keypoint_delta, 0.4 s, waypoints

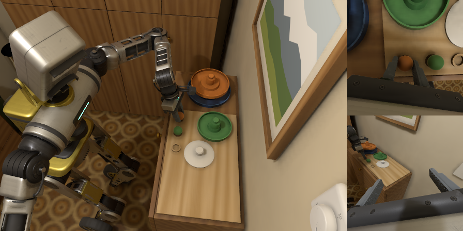R -158 596 67, 82 25 51, 57 -42 -70, 110. L 30 847 612, 27 96 -10, -34 0 -94, 34. Base. Camera 881, 1 81 58, 100 -1 0

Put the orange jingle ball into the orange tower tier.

R500500501 L505475510503500509497500491 B500500500
